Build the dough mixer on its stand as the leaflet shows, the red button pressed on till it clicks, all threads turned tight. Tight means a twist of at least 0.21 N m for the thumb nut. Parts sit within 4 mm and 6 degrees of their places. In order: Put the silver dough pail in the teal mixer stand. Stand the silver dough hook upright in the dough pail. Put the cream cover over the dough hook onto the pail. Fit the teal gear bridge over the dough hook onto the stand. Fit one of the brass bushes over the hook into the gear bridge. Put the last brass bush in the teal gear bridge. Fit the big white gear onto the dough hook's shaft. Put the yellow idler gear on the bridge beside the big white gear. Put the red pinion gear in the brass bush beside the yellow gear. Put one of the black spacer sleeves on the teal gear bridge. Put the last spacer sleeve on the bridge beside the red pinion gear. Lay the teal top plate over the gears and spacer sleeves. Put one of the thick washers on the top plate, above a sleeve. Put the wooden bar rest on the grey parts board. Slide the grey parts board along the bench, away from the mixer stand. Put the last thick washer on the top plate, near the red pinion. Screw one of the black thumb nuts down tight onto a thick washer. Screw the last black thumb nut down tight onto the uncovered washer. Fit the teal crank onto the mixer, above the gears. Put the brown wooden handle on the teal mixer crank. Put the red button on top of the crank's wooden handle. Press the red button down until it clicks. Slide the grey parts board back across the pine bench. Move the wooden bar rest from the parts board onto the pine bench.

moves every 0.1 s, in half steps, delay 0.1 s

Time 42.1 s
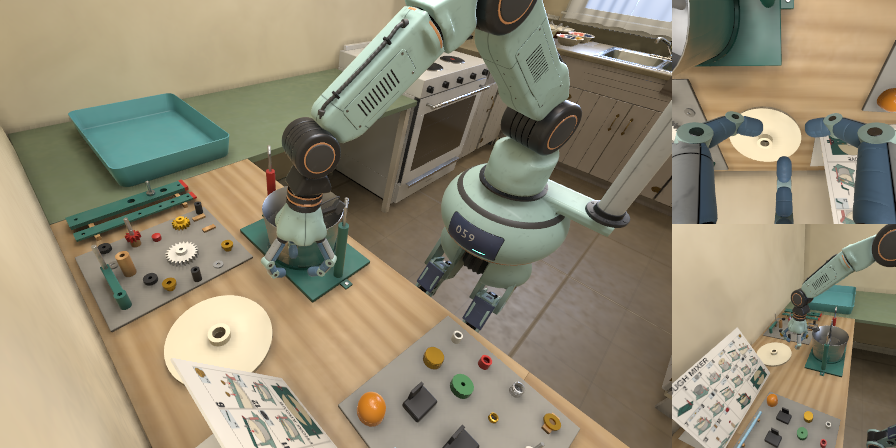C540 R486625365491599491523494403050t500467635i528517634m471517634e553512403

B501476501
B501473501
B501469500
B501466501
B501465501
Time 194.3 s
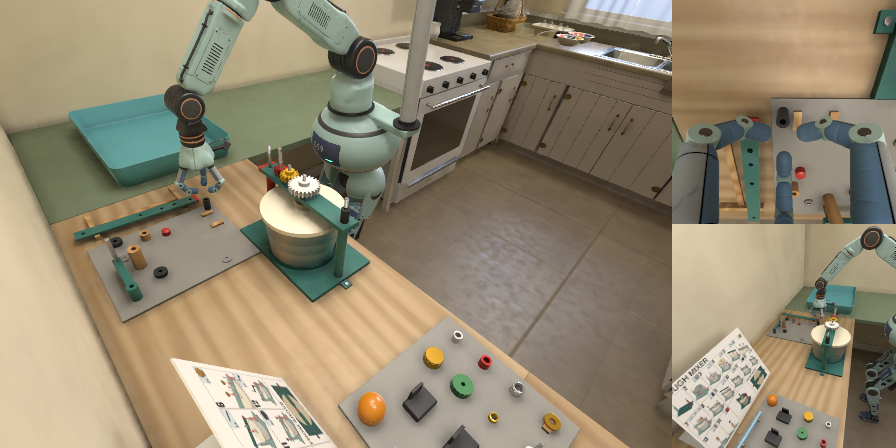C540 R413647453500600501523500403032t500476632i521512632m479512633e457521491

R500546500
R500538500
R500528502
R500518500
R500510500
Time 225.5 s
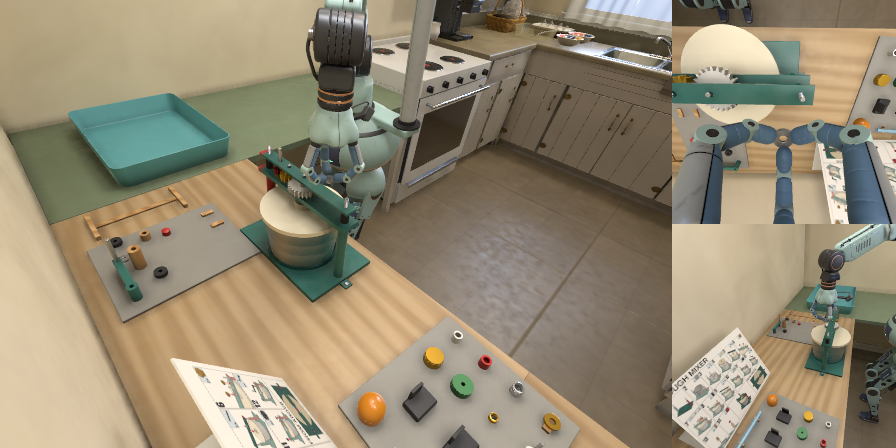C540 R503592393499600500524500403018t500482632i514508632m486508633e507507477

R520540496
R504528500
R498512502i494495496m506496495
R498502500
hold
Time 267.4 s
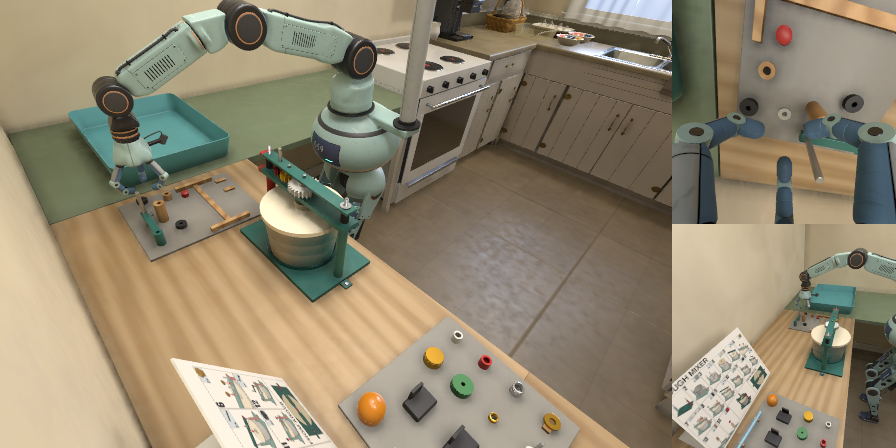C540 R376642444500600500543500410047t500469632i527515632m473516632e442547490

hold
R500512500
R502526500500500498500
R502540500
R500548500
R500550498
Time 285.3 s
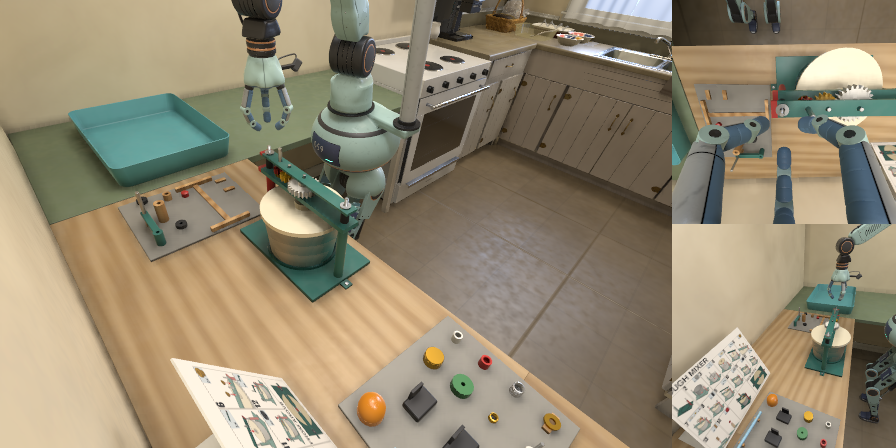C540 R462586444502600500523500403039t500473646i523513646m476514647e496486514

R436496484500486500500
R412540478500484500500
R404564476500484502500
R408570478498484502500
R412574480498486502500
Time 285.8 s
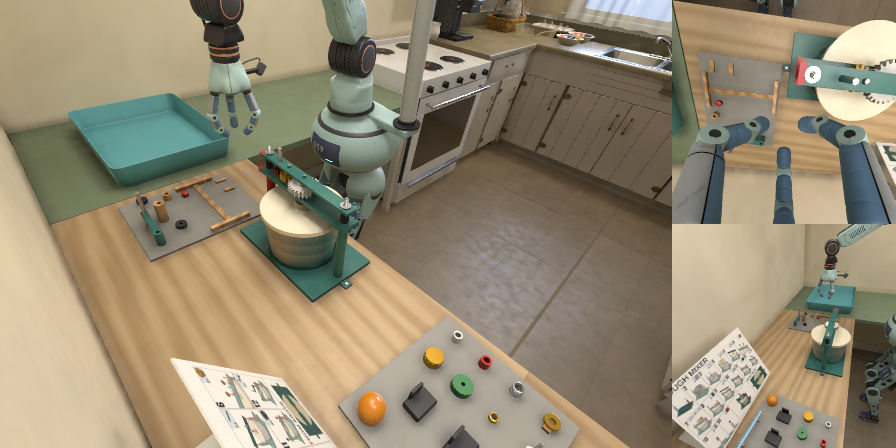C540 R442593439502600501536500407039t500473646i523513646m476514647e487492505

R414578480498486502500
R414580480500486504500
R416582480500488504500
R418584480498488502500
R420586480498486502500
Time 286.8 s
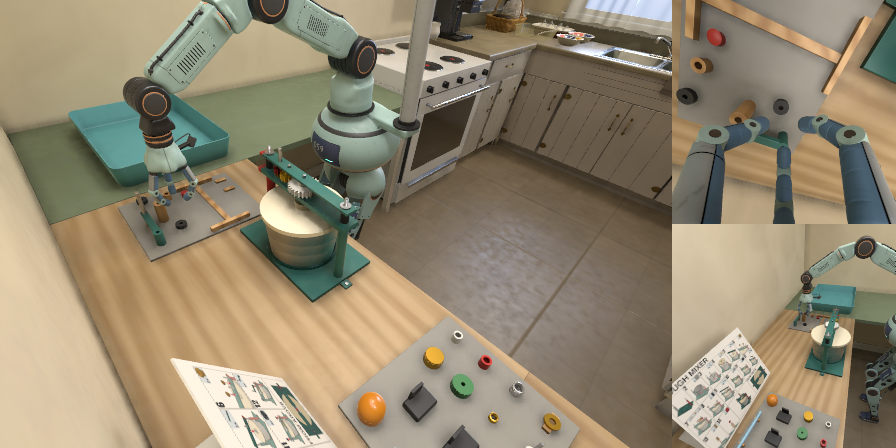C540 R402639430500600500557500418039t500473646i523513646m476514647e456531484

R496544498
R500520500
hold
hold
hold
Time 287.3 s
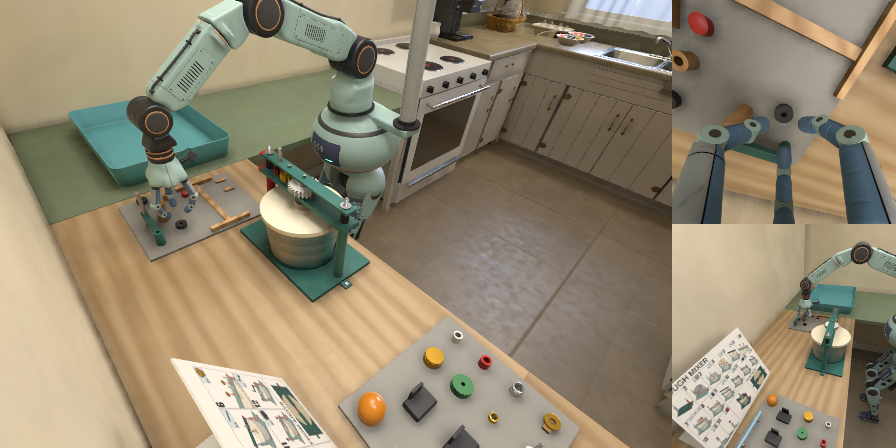C540 R401646430500600499558500418039t500473646i523513646m476514647e453538482

hold
R502514500502498500500
R502530502
R500542502
R500544502
R500540502
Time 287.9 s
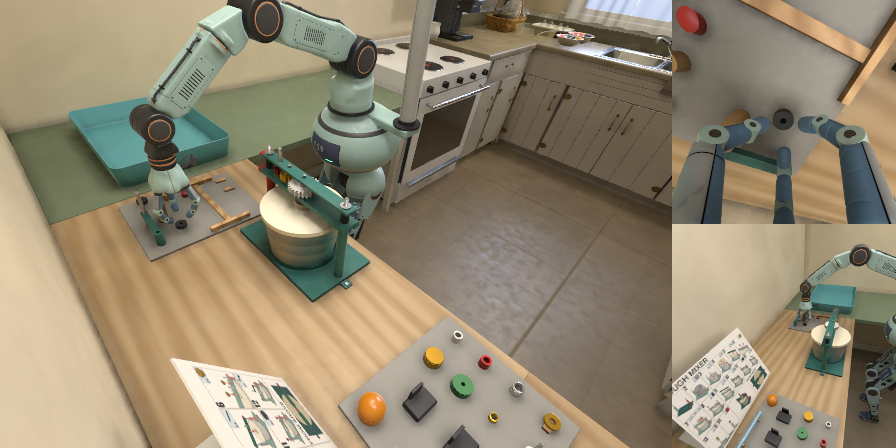C540 R401652430500600500558500419039t500473646i523513646m476514647e452541481

R500528500
R500518500
R500510500
R500506500
hold
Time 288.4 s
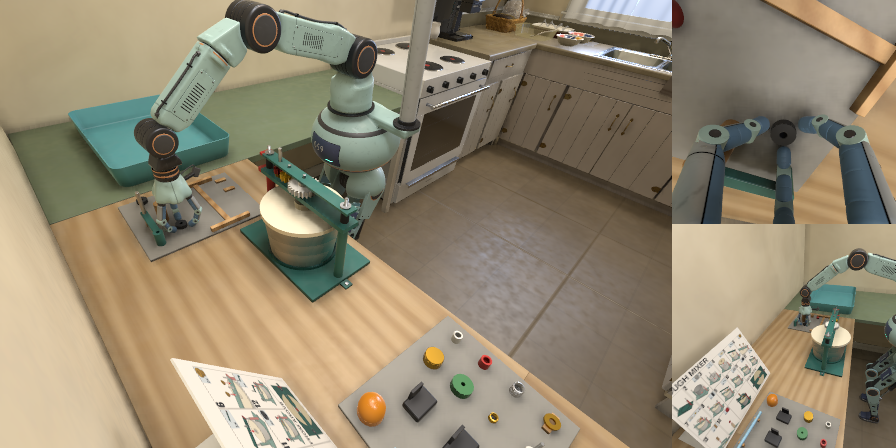C540 R401659430500600500558500419039t500473646i523513646m476514647e451546480

hold
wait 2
Rt500505500i497498500m505497500
hold
Ri497498500
Rt500505500i496498500m505497499
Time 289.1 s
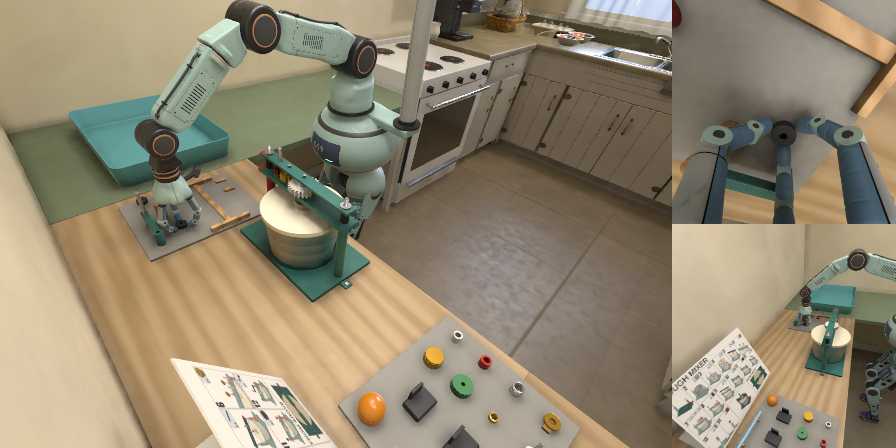C540 R401660430500600500558500419031t500477646i521512646m480511647e451546480

Rt500505500m505497500
Ri496498500
Rt500502499i497498499m504498498
Rt500508496i489494495m511494494
Rt500514493i483490490m517490489
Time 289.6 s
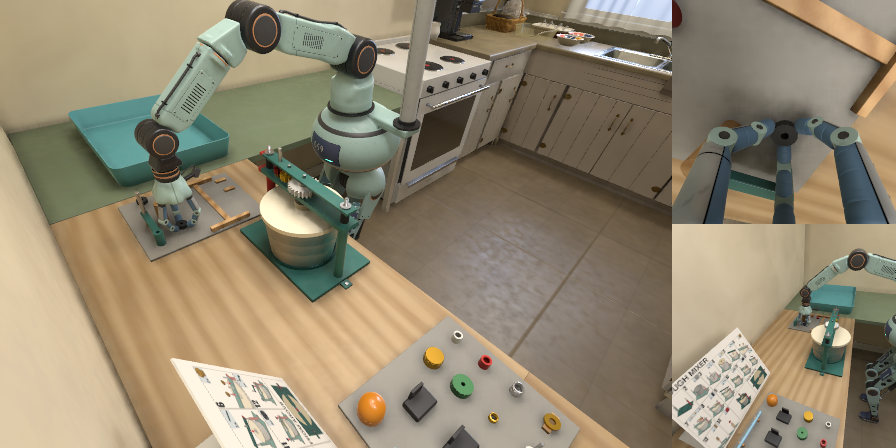C540 R401659430500600500558500419026t500479647i519511647m483510647e451546480

Rt500515492i481489489m518489489
R500496500t500514493
R500488500i483490491m517490491
R502474500
R502456500
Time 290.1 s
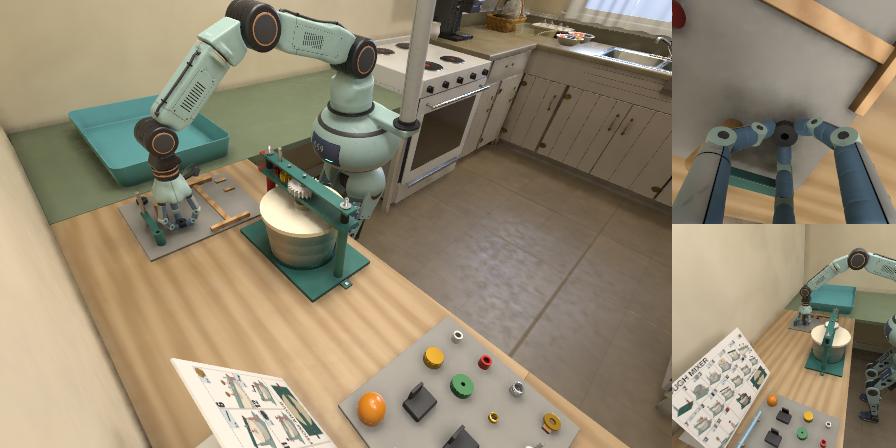C540 R402658430500600500558500419023t500481646i518511646m484509646e452545480

R510438496
R524422492500504500500
R544412484500508500500
R566410476500508498500
R582416470502510498500
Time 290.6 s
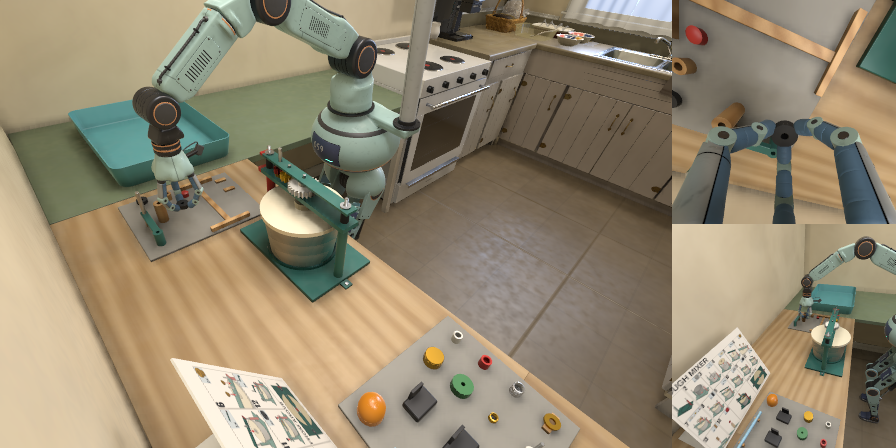C540 R409638428499600500555500417023t500481646i518511646m484509646e457531482

R588422468502510500500
R592426466500510500500
R596428464500510498500
R598432464500508498500i483489490
R598434466500508498500
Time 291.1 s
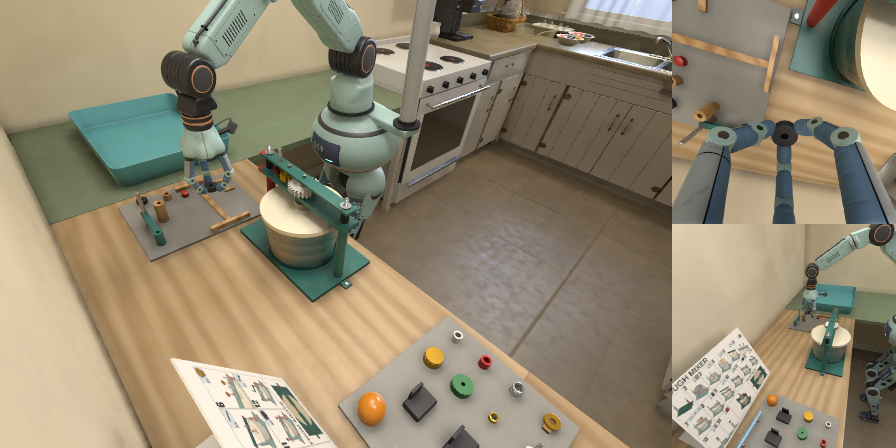C540 R434617419499600500547500412023t500481646i518511646m484509646e473514483

R600436464500510498500
R600438464500508498500
R600438464500508498500
R602440464500510500500
R602442462502510500500
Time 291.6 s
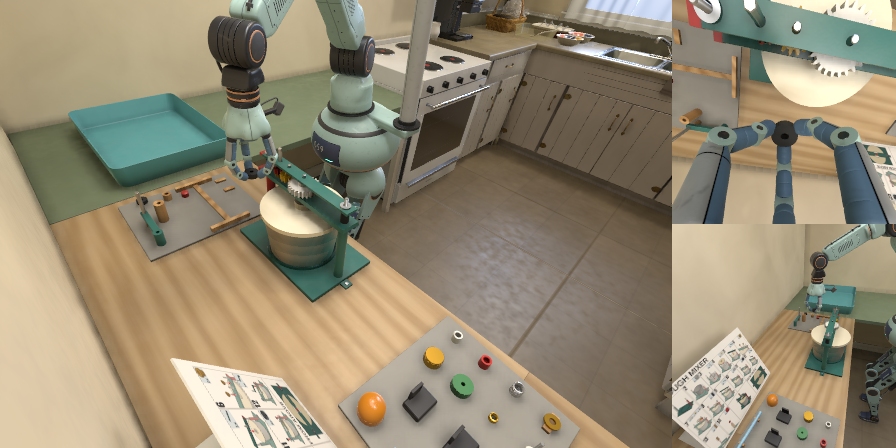C540 R462600409500600500539500408023t500481646i518511646m484509646e488505484

R604442462500508498500
R604448462500508498500
R606448462500510498500
R608458460500512498500
R612472460500514498500
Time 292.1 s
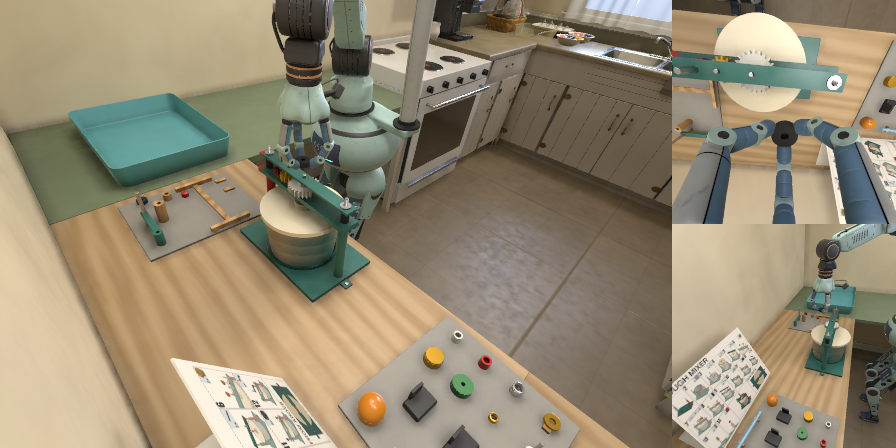C540 R490584398500600500531501405023t500481646i518511646m484509646e501503482

R596502466500512500500
R562544478500508500500
R532560488
R510552496498502498500
R502532500
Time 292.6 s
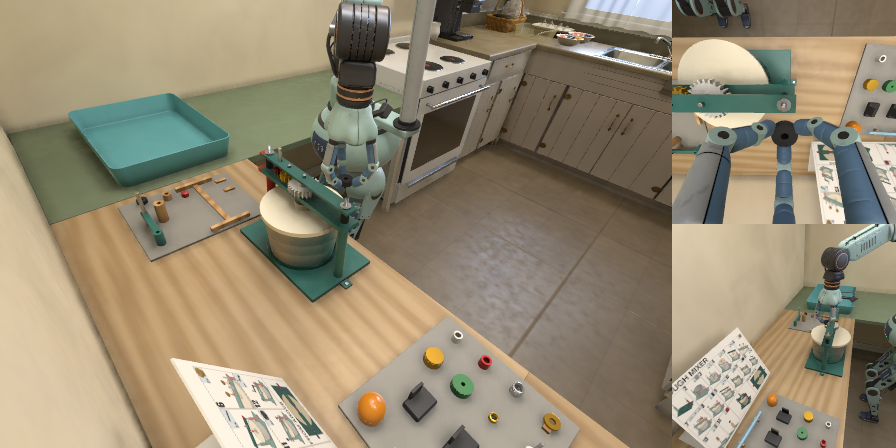C540 R509592392500600500523500403023t500481646i518511646m484509646e509508475

hold
hold
hold
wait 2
R500504502
R502508502i483488491
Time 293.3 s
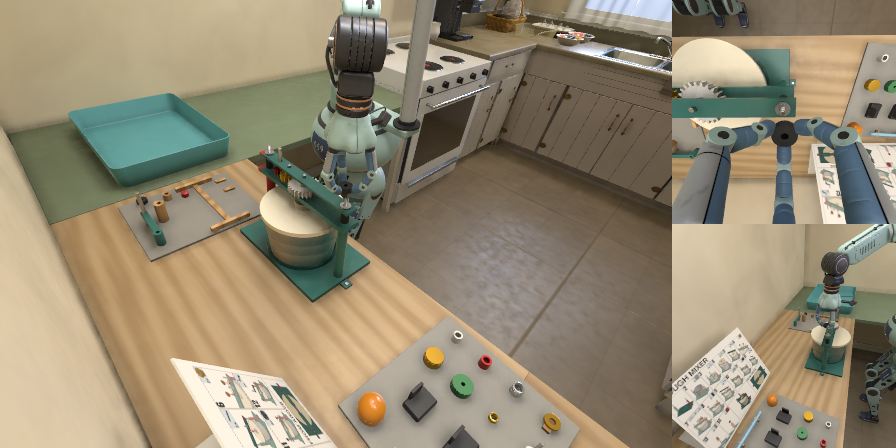C540 R509594392500600500523500403023t500481646i518511646m484509646e509508475

R502510502502500500500
R502510504
R502510504
R502508504
R504510504
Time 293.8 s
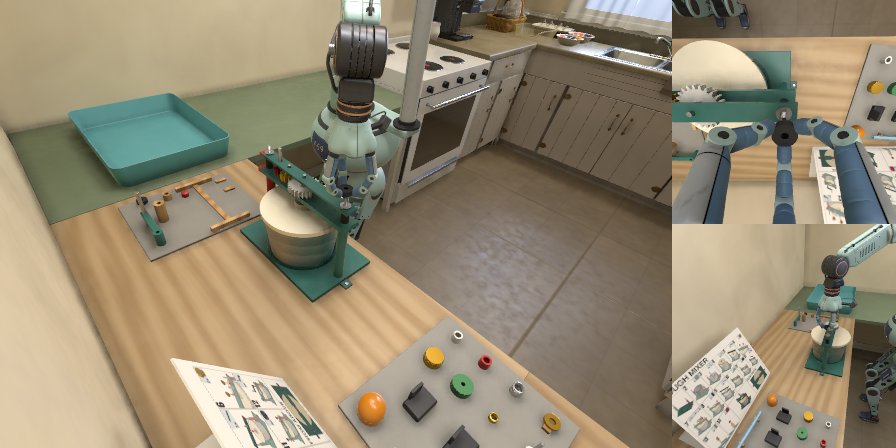C540 R509597393500600501523501403023t500481646i519510646m484510646e509509475

R504510504
R502510504502500500500
R502508502
R500508502
R500508500i482489490m515489491
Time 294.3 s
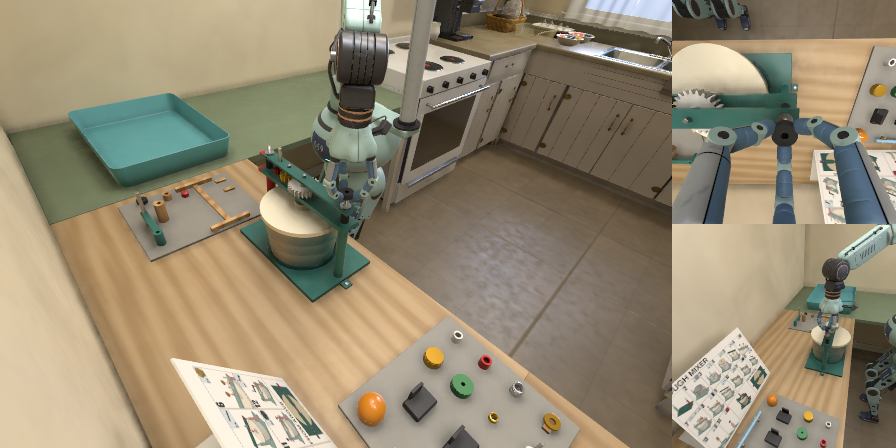C540 R510599394500600502523502403023t500481646i519510646m484510646e510509475

R500506500
R500508500
R500500500
hold
hold
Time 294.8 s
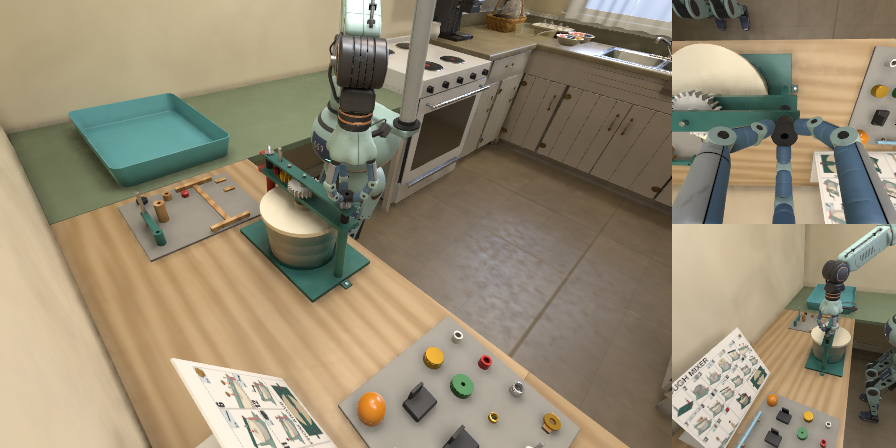C540 R510600394500600502523502403023t500480646i518510646m484509646e510509475

hold
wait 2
Rt501509496i488492494m510494495
R498500500
R498502500498500500500
Rt501511495i487491493m511493494
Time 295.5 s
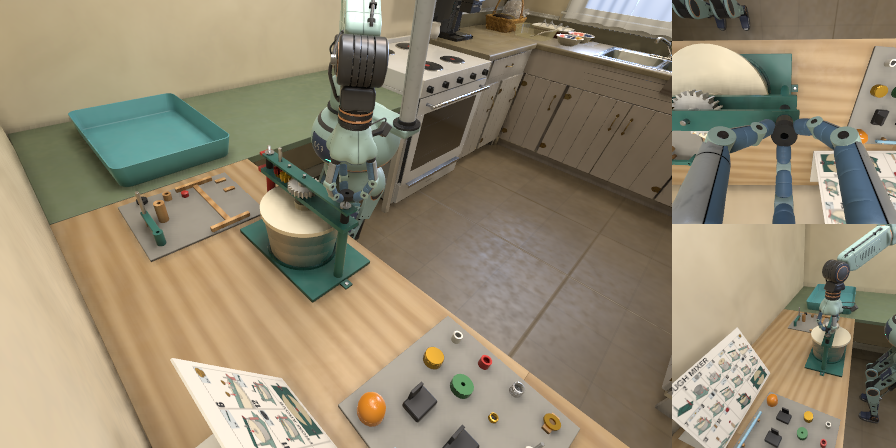C540 R510600394500600502523502403024t500480646i518510646m484509646e510509475

R496502500t501512495i485490492m513492493
Rt501514494i483489491m515491492
R498502498i482489490m515490491
hold
R500502498t501515493
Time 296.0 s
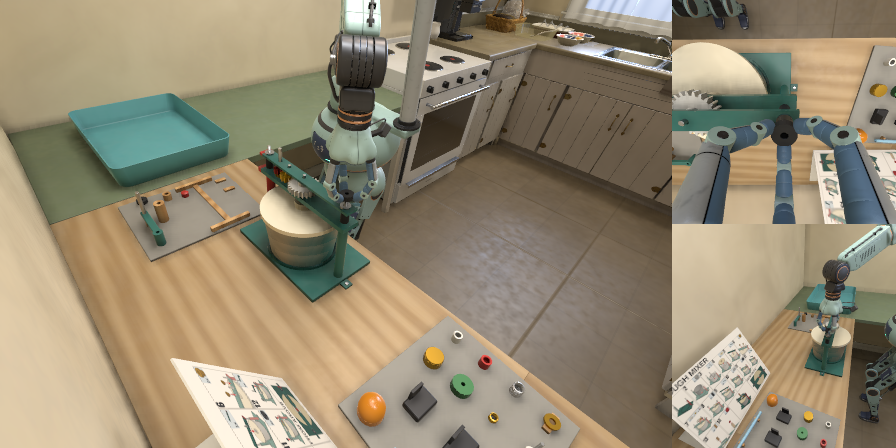C540 R510600394500600501523501403023t500480646i519509646m485509646e510509475

hold
hold
R500500500
R502502500
R500502502
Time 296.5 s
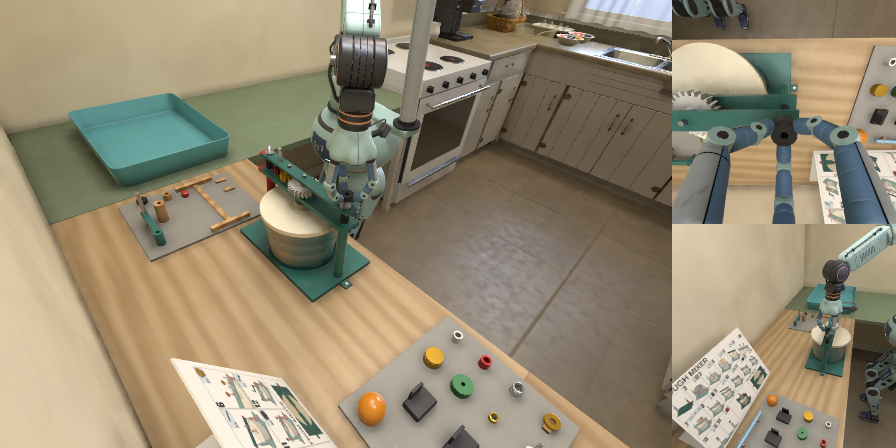C540 R510600394500600501523501403023t500480646i519509646m485509646e510509475

Rt501510496i487493494m508493496
R500500502t501510496
R498500502t501510496
Rt501510496m510494495
R498502500t501511495i487491493m511493494
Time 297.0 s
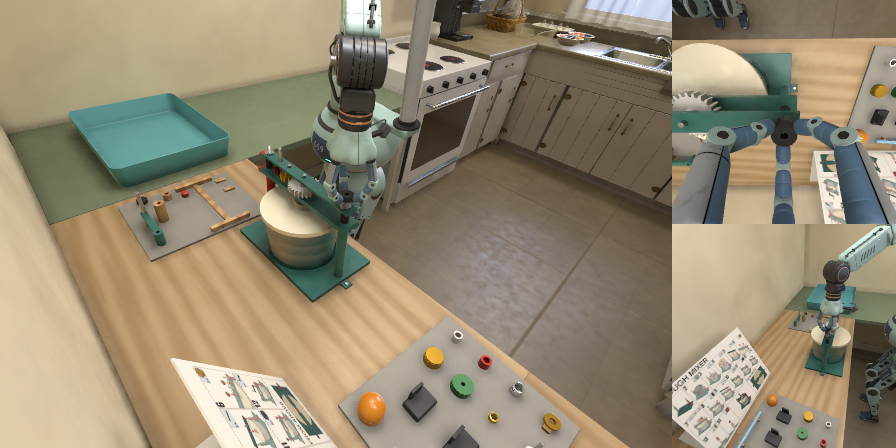C540 R510601394500600501523501403024t500480646i518510646m483508646e510509475

R498502498t501512495i485490492m513492493
R498502498t501514494i484489491m515490492
Rt501515493i483489490m516490491
Rt501515493
Rt501515493m515491491
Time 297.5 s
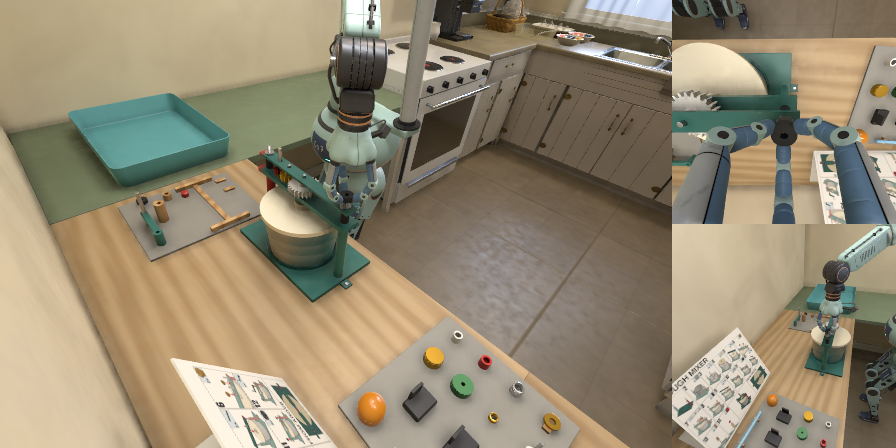C540 R510601394500600501523501403023t500480646i518510646m484508646e510509475

hold
R498504500
R498508500
R498512498502500500500
R498512498
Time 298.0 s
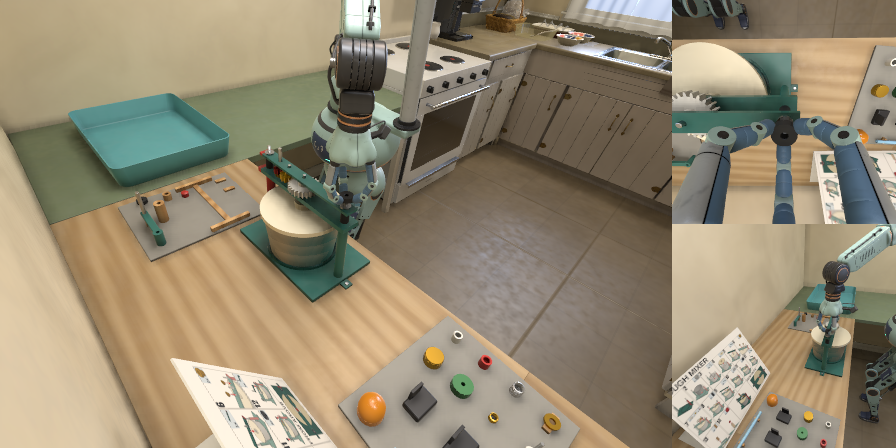C540 R510602394500600501523501403023t500480646i519510646m485509646e510509475

R498508500
R498504500t501515493i482489490m513490492
R498500500
hold
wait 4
R492500536498500500500t501508496i489494495m507494496
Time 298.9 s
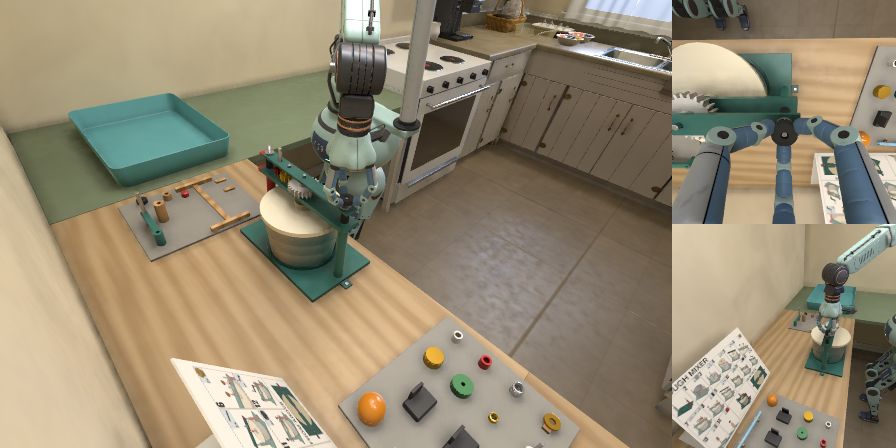C540 R510603394500600502523502403023t500480646i519509646m485509645e510510474

R484500556496502500500t500501500i499499500m501499500
R470500502t500494501i501497499m499497499
R470502436t500489503i500496498m500496498
R530504440i496501498m497501499
R582506496i491499498m498501500
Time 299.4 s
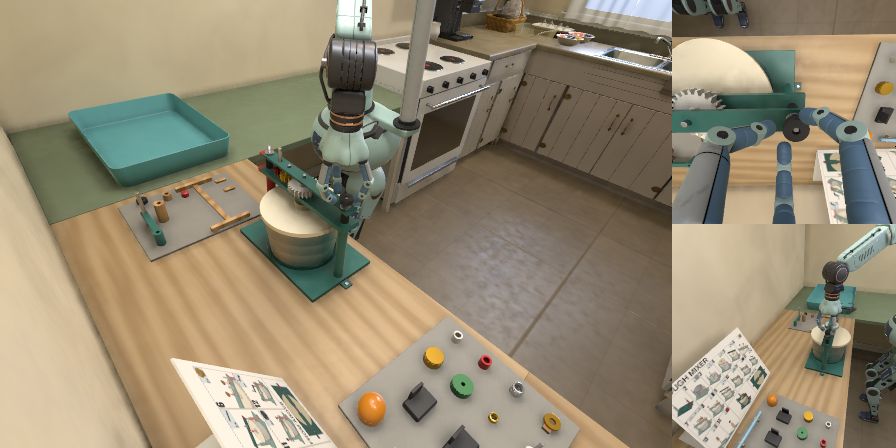C540 R507603390501600500522500402032t500478646i528513647m483511645e509513472

R544500556i496498499m497501500
R466502574498500500500t500509498
R432502506t500502499m501495499
R454502432i499500500m503484498
R530502438i496502500
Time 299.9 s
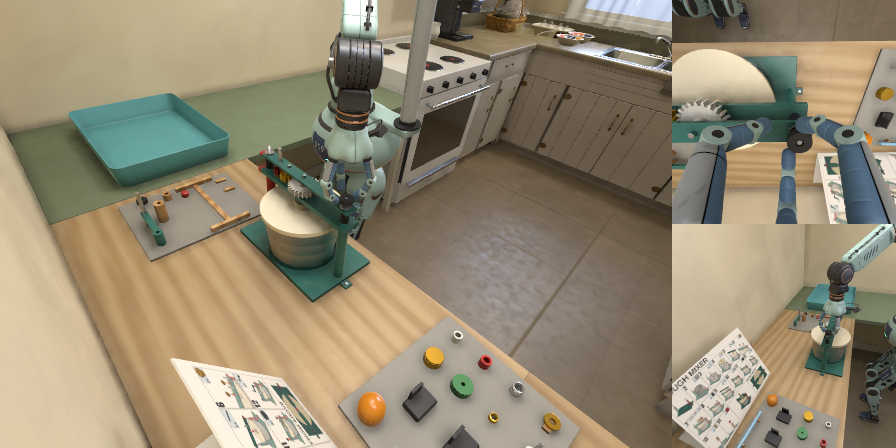C540 R508603398501600500523499403037t500476646i526509646m478516646e508507477

R582504496i485503498m500498500
R540500556t500504499i494501499
R464500574t500509499i498501500
R432502506t500502500m501495499
R452504432m504485498
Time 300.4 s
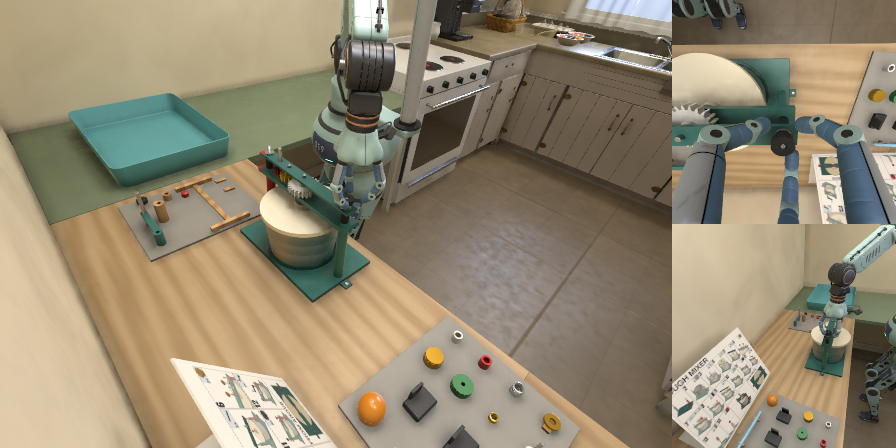C540 R512603398500600499523499403041t500475646i521511646m476526648e510505478

R530504438t500499500i496502499m502495499
R582504494i486503498m500498500
R540500556i494501499
R462500574t500509498i498501500
R432502506t500502499m501495499
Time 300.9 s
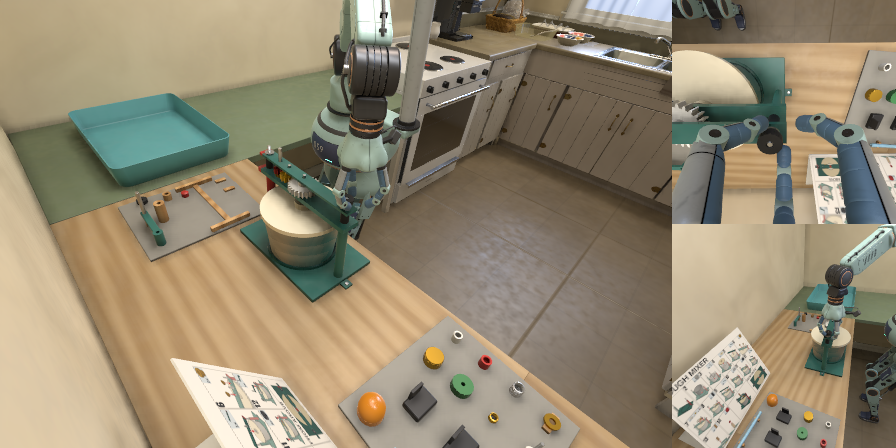C540 R515603395500600499523499403038t500473647i523510646m478518647e511508476

R452502432m504485498
R530502436t500499500i497502500m502496499
R582504492i486504498m500499500
R538500556i494502499
R462502574t500509498i498501500
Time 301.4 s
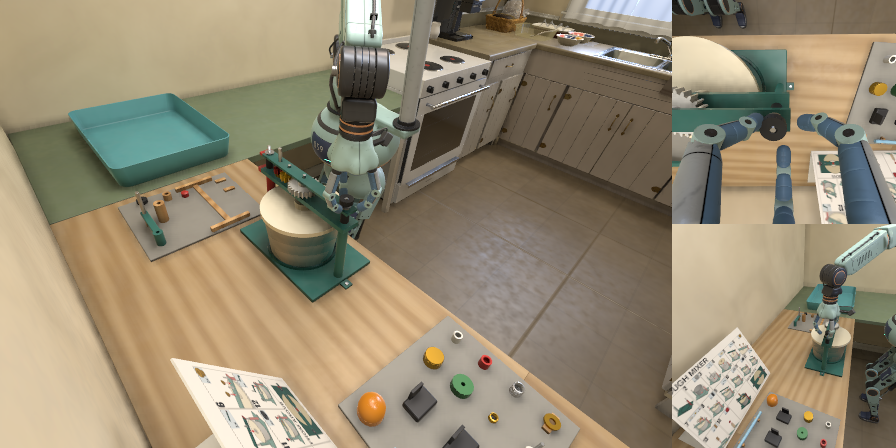C540 R516603393500600500523500403037t500471647i523511646m479512646e511508475

R432502506t500502500m501496500
R452502432m503486498
R528502438i496502499m502495499
R582504496i487502498m500498500
R540500558i495501499
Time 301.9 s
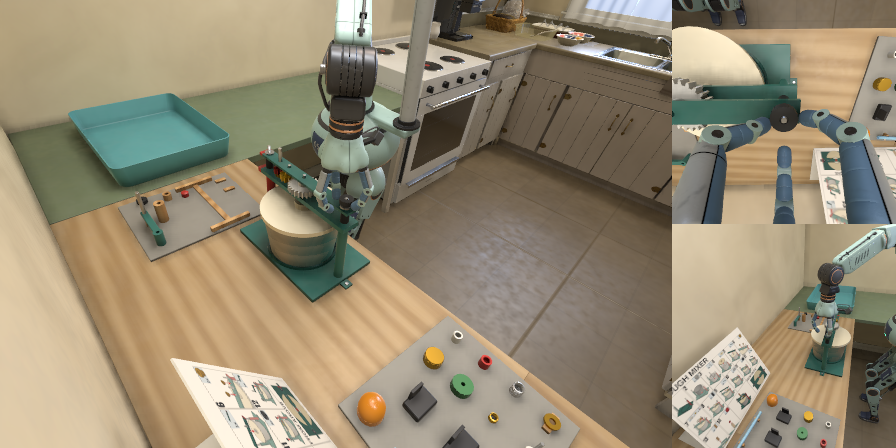C540 R511604390500600501522501403042t500466649i525512647m478512646e511511473

R462500574t500509498i498501500
R430500506t500502499i499502500m501496499
R454502432m506489498
R530504438t500499500i496502500m502496499
R582504494i487502498m500498500
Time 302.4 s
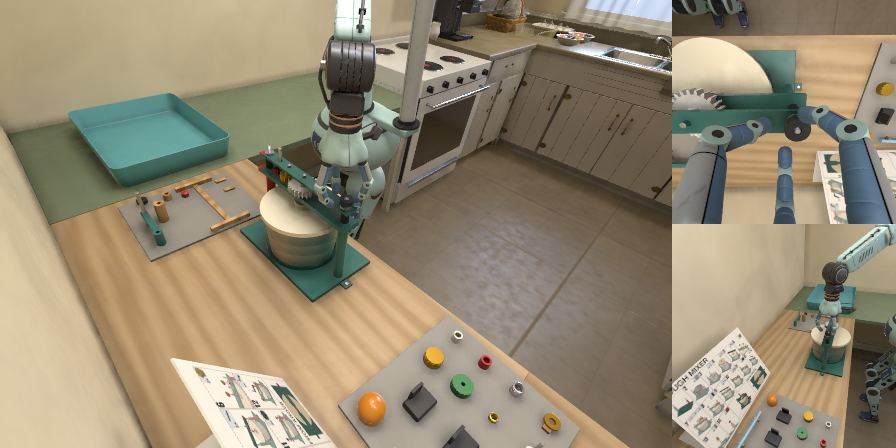C540 R507603393501600500523500403042t500475646i535508648m478515647e508511473

R540498556i495501499
R462500574t500509498i498501500
R430502506t500502499m500496499
R452502432m505488498
R528504438t500499500i496502499m502495499
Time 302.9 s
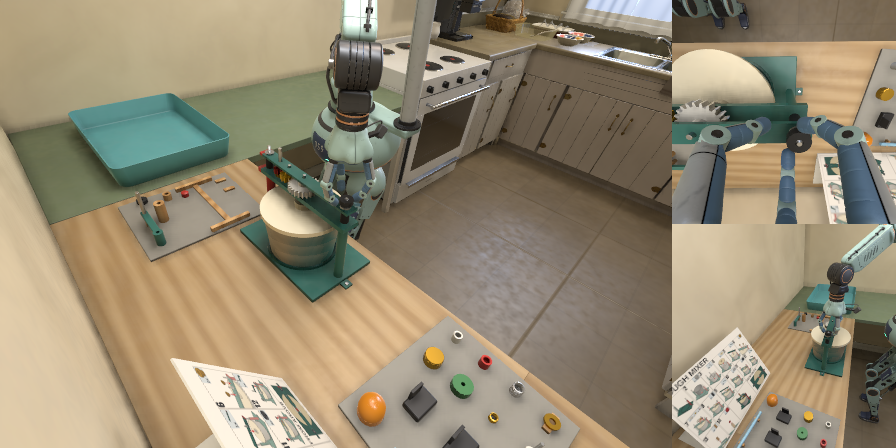C540 R508603397501600499523499403039t500475646i527510647m476517647e508507477

R582506496i488501498m500498500
R540498558i496500499
R460500574t500509498
R430500506t500502500i499501500m500496500
R452502432m505488498
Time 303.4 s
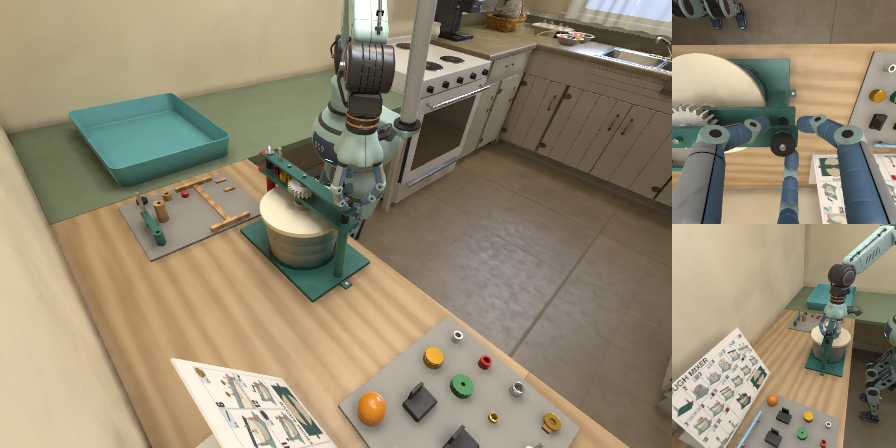C540 R512604398500600499523499403043t500474646i522512647m475526648e510506478

R530502438i496502499m502495499
R582504496i488501498m500498499
R540500558i496501499
R460500574t500509498m499500500
R430500504t500502499m501496500
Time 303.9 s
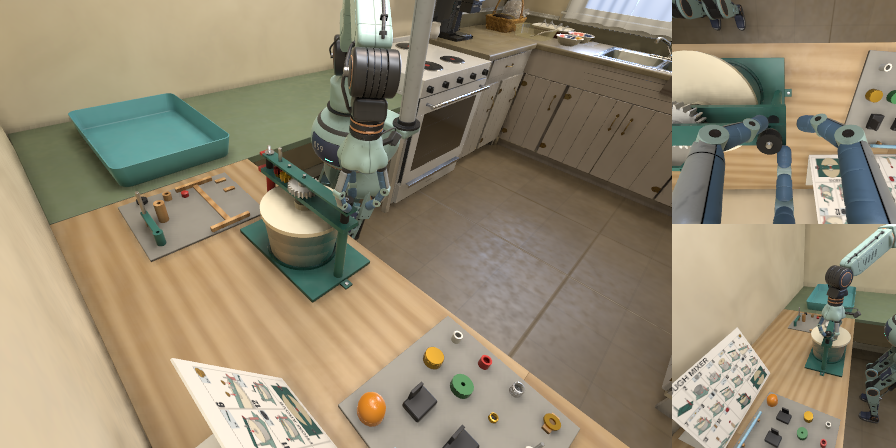C540 R515604395500600499523499403039t500472647i523512646m478519647e511508475

R452502432m503485499
R528502438t500499500i496502500m502495499
R582504494i487504499m500498500
R540500558i495501499
R468500578498496500500t500509498
